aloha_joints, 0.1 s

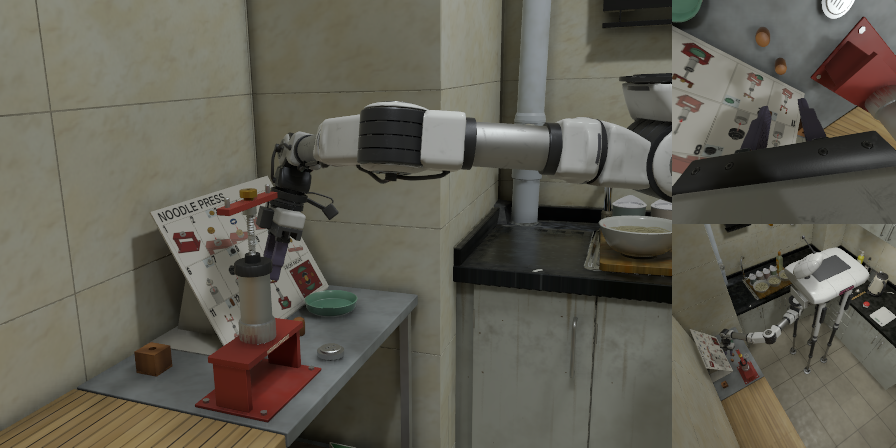R joints -29 97 101 78 98 81 85, 885 -46 145, 21 21 -96, -71 70 -1, 38. Torso joints 654. Base. Camera 276 956 501, 41 -88 -23, -91 -42 -4
[-0.508, 1.693, 1.770, 1.354, 1.710, 1.419, 1.480, 0.34, 0.654, 0.000, 0.000, 0.000]

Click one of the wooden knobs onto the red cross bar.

[-0.495, 1.621, 1.828, 1.336, 1.768, 1.348, 1.457, 0.34, 0.654, 0.000, 0.000, 0.000]
